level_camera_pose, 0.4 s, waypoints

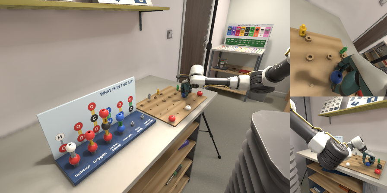R 268 488 959, 0 100 0, -11 0 99, 33, tips 15 22 125, 24 71 125, 6 70 125, -10 40 66, -21 39 59. Base. Camera 520, -1 46 89, 100 2 0
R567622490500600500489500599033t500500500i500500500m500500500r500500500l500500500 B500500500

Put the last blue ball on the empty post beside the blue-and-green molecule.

R567620490500600500489500599015t503531489i498485495m499486494r500500495l501501496
